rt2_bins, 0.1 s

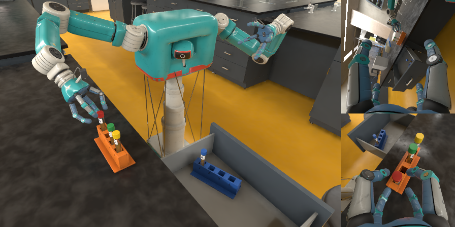R 394 -582 1033, 62 35 -71, -8 -86 -50, 50, tips 0 -32 123, 32 0 123, 0 32 123, -32 0 123. L 413 121 1150, 5 -98 -21, -95 2 -32, 126, tips 0 73 123, 73 0 123, 0 -73 123, -73 0 123. Camera 1008 -712 1440, -68 46 -57, 56 83 0

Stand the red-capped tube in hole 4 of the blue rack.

0 127 128 125 128 128 128 153 128 128 128 128 128 128 128 128 128 128 128 128 128 128 128 128 128 128 0 128 128 128 128 128 128 128 128 128 128 128 128
